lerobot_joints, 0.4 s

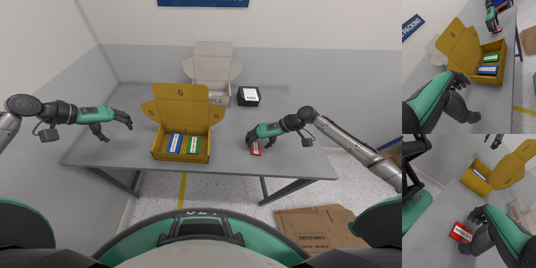R joints 21 56 -31 93 93 -69 -70, 416 -264 894, -1 1 -100, 16 99 1, 63, tips 15 10 124, 21 87 125, 4 88 126, -12 87 122, -28 89 109. L joints -11 55 17 119 84 -72 -37, 389 306 1025, 7 -5 -100, -62 78 -8, 73, tips 15 -3 124, 21 -90 125, 4 -91 125, -13 -91 122, -27 -89 109. Torso joints 368. Base. Head 0 52. Camera 86 0 1418, 60 0 -80, 0 -100 0
{"right_j1.pos": 21.1, "right_j2.pos": 55.9, "right_j3.pos": -31.2, "right_j4.pos": 92.6, "right_j5.pos": 92.8, "right_j6.pos": -69.3, "right_j7.pos": -69.8, "right_grip.pos": 65, "right_thumb_x.pos": 15.3, "right_thumb_y.pos": 9.7, "right_thumb_z.pos": 124.4, "right_index_x.pos": 21.2, "right_index_y.pos": 86.6, "right_index_z.pos": 125.5, "right_middle_x.pos": 3.8, "right_middle_y.pos": 87.9, "right_middle_z.pos": 125.5, "right_ring_x.pos": -12.2, "right_ring_y.pos": 87.0, "right_ring_z.pos": 122.0, "right_little_x.pos": -27.9, "right_little_y.pos": 89.1, "right_little_z.pos": 109.3, "left_j1.pos": -11.4, "left_j2.pos": 54.9, "left_j3.pos": 17.3, "left_j4.pos": 119.1, "left_j5.pos": 83.7, "left_j6.pos": -72.4, "left_j7.pos": -36.7, "left_grip.pos": 76, "left_thumb_x.pos": 15.0, "left_thumb_y.pos": -2.8, "left_thumb_z.pos": 124.4, "left_index_x.pos": 21.4, "left_index_y.pos": -90.1, "left_index_z.pos": 125.0, "left_middle_x.pos": 4.0, "left_middle_y.pos": -90.7, "left_middle_z.pos": 125.3, "left_ring_x.pos": -12.6, "left_ring_y.pos": -90.9, "left_ring_z.pos": 121.5, "left_little_x.pos": -27.1, "left_little_y.pos": -89.5, "left_little_z.pos": 109.0, "t1.pos": 367.8, "forward.pos": 0.0, "left.pos": 0.0, "turn_left.pos": 0.0, "pan.pos": 0.0, "tilt.pos": 51.5}

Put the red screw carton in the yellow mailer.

{"right_j1.pos": 20.2, "right_j2.pos": 53.7, "right_j3.pos": -32.3, "right_j4.pos": 89.3, "right_j5.pos": 91.5, "right_j6.pos": -67.5, "right_j7.pos": -72.7, "right_grip.pos": 66, "right_thumb_x.pos": 15.3, "right_thumb_y.pos": 7.0, "right_thumb_z.pos": 124.4, "right_index_x.pos": 21.1, "right_index_y.pos": 85.1, "right_index_z.pos": 125.5, "right_middle_x.pos": 3.8, "right_middle_y.pos": 86.6, "right_middle_z.pos": 125.6, "right_ring_x.pos": -12.2, "right_ring_y.pos": 86.6, "right_ring_z.pos": 122.0, "right_little_x.pos": -27.9, "right_little_y.pos": 90.1, "right_little_z.pos": 109.3, "left_j1.pos": -11.5, "left_j2.pos": 54.9, "left_j3.pos": 17.3, "left_j4.pos": 119.1, "left_j5.pos": 83.7, "left_j6.pos": -72.4, "left_j7.pos": -36.8, "left_grip.pos": 76, "left_thumb_x.pos": 15.0, "left_thumb_y.pos": -3.8, "left_thumb_z.pos": 124.3, "left_index_x.pos": 21.4, "left_index_y.pos": -90.2, "left_index_z.pos": 125.0, "left_middle_x.pos": 4.1, "left_middle_y.pos": -90.2, "left_middle_z.pos": 125.2, "left_ring_x.pos": -12.6, "left_ring_y.pos": -91.1, "left_ring_z.pos": 121.5, "left_little_x.pos": -28.0, "left_little_y.pos": -93.0, "left_little_z.pos": 107.5, "t1.pos": 367.9, "forward.pos": 0.0, "left.pos": 0.0, "turn_left.pos": 0.0, "pan.pos": -0.1, "tilt.pos": 51.5}
